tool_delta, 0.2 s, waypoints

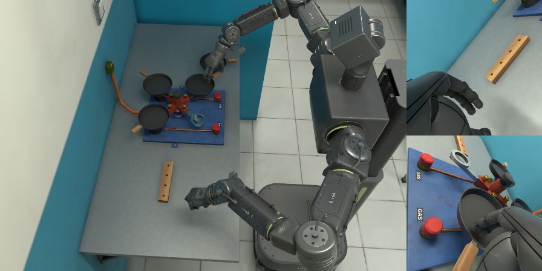R 51 1188 1200, 0 100 3, -74 2 -67, 72, tips 13 -3 104, 20 82 106, 6 81 105, -8 34 51, -18 34 46. L -11 1160 572, 0 100 0, 95 0 -31, 26, tips 12 -20 104, 20 -58 105, 6 -58 105, -8 -34 56, -18 -33 49. Base. Camera 1279, 0 81 59, 100 0 0

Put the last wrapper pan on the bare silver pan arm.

R498497488500500499497t499502500i500497500m500499500r500500502l501499503 L499500500500500500499t500500500i499500500r500499499l500500499 B500500500
